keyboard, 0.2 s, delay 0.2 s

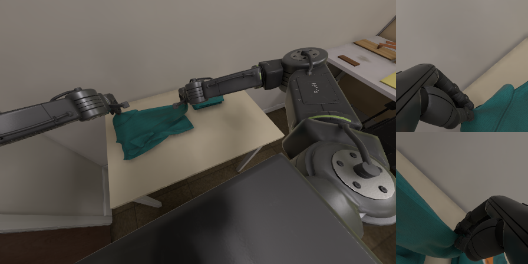R -65 461 459, -6 99 15, -40 -17 90, 0, tips 11 39 102, 18 46 106, 3 49 106, -11 40 102, -24 42 92. L -324 413 366, -7 99 15, 40 17 -90, 0, tips 12 -31 105, 18 -42 105, 5 -40 106, -11 -38 102, -24 -40 92. Base. Camera 597, 0 84 54, 100 0 0

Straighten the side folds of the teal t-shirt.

R> d1 r25 s2 i2 j1 L> d2 r27 s6 i2 j1
